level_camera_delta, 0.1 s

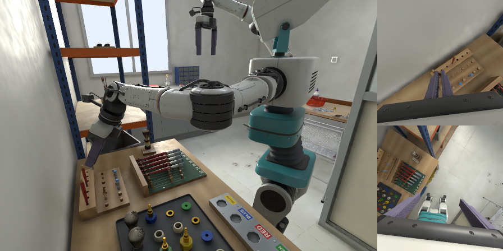R 95 -22 1067, 0 100 0, 62 0 78, 128. L -330 319 545, -50 86 0, -1 -1 100, 9. Base. Camera 1316, -1 34 94, 100 2 0

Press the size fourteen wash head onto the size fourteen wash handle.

R500500500500500500500 L484497477500500500491 B500500500
